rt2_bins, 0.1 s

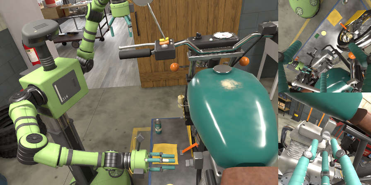R 750 -161 1098, 93 36 -3, 20 -46 86, 32. L 403 213 1440, 0 0 -100, 0 100 0, 102. Camera 921 -579 1714, -44 71 -55, 89 44 -14

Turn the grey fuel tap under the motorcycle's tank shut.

0 136 131 127 128 128 128 174 128 128 128 128 128 128 0
